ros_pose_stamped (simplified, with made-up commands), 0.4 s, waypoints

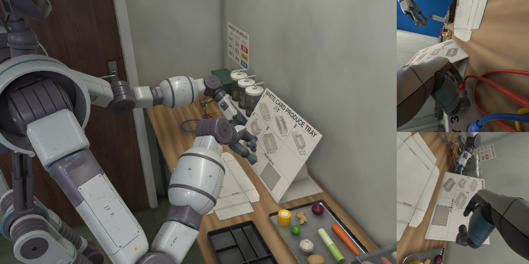R 632 -316 999, 53 -43 -73, 67 74 5, 16, tips 24 33 134, 26 84 135, 9 54 93. L 904 58 839, 60 -31 -74, 45 89 -1, 3, tips 28 -40 131, 29 -72 134, 9 -55 79. Base. Camera -83 -1052 1730, 46 71 -53, 82 -58 -6
right_pose: {position: {x: 0.6321, y: -0.3165, z: 0.9991}, orientation: {x: 0.341, y: 0.866, z: -0.110, w: 0.349}}
right_gripper: {position: 0.0156}
right_thumb: {thumb_x: 0.0240, thumb_y: 0.0329, thumb_z: 0.1335}
right_index: {index_x: 0.0257, index_y: 0.0835, index_z: 0.1352}
right_middle: {middle_x: 0.0087, middle_y: 0.0543, middle_z: 0.0929}
left_pose: {position: {x: 0.9044, y: 0.0580, z: 0.8386}, orientation: {x: 0.215, y: 0.907, z: -0.089, w: 0.352}}
left_gripper: {position: 0.0032}
left_thumb: {thumb_x: 0.0282, thumb_y: -0.0398, thumb_z: 0.1314}
left_index: {index_x: 0.0293, index_y: -0.0718, index_z: 0.1336}
left_middle: {middle_x: 0.0087, middle_y: -0.0549, middle_z: 0.0792}
base: {forward: 0.0000, left: 0.0000, turn_left: 0.000}

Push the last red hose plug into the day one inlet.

right_pose: {position: {x: 0.6355, y: -0.3182, z: 0.9970}, orientation: {x: 0.336, y: 0.869, z: -0.112, w: 0.345}}
right_gripper: {position: 0.0166}
right_thumb: {thumb_x: 0.0238, thumb_y: 0.0329, thumb_z: 0.1335}
right_index: {index_x: 0.0262, index_y: 0.0832, index_z: 0.1353}
right_middle: {middle_x: 0.0087, middle_y: 0.0540, middle_z: 0.0926}
left_pose: {position: {x: 0.9189, y: 0.0478, z: 0.8406}, orientation: {x: 0.216, y: 0.906, z: -0.089, w: 0.353}}
left_gripper: {position: 0.0000}
left_thumb: {thumb_x: 0.0269, thumb_y: -0.0627, thumb_z: 0.1213}
left_index: {index_x: 0.0309, index_y: -0.0530, index_z: 0.1231}
left_middle: {middle_x: 0.0087, middle_y: -0.0549, middle_z: 0.0791}
base: {forward: 0.0004, left: -0.0002, turn_left: -0.001}
